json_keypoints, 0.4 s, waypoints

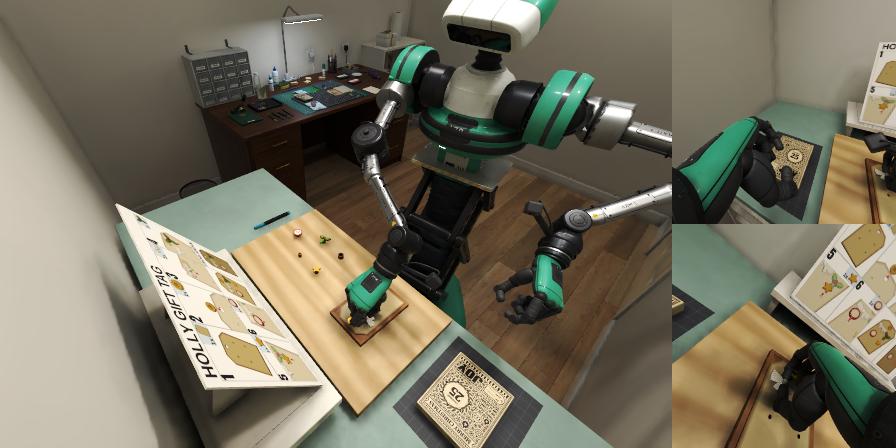R 617 75 889, 6 -2 -100, 98 -19 6, 0, tips 17 35 106, 19 54 108, 7 44 64, -10 43 57, -22 42 52. L 490 304 1020, 50 -42 -76, -79 -57 -20, 14, tips 17 -26 106, 17 -68 108, 7 -43 74, -10 -40 66, -21 -39 60. Base. Camera 953 272 1543, -56 -48 -67, -65 76 0
{"right": {"points": [609.1, 77.0, 1008.8, 606.7, 77.1, 888.4, 626.3, 73.3, 889.6], "thumb": [17.4, 34.6, 106.1], "index": [19.0, 54.3, 108.3], "middle": [6.6, 44.5, 63.9], "ring": [-10.3, 42.9, 56.9], "little": [-22.0, 41.6, 51.6]}, "left": {"points": [430.0, 354.2, 1111.1, 476.5, 293.8, 1016.9, 503.6, 313.4, 1023.8], "thumb": [17.0, -26.3, 106.1], "index": [17.4, -67.5, 108.2], "middle": [6.5, -43.3, 74.0], "ring": [-9.6, -39.9, 65.8], "little": [-21.4, -38.7, 59.5]}, "base": [0.0, 0.0, 0.000]}

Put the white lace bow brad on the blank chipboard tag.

{"right": {"points": [606.9, 76.1, 1007.1, 604.4, 76.2, 886.7, 624.0, 72.5, 888.0], "thumb": [17.3, 37.8, 104.1], "index": [19.6, 49.9, 105.5], "middle": [6.6, 45.4, 63.5], "ring": [-10.4, 43.0, 56.9], "little": [-21.6, 41.6, 51.8]}, "left": {"points": [429.9, 354.0, 1111.2, 476.3, 293.6, 1016.9, 503.6, 313.4, 1023.9], "thumb": [16.7, -25.5, 106.7], "middle": [6.5, -43.3, 74.1], "ring": [-9.7, -39.8, 65.7], "little": [-21.4, -38.5, 59.6]}, "base": [-0.1, -0.2, 0.000]}
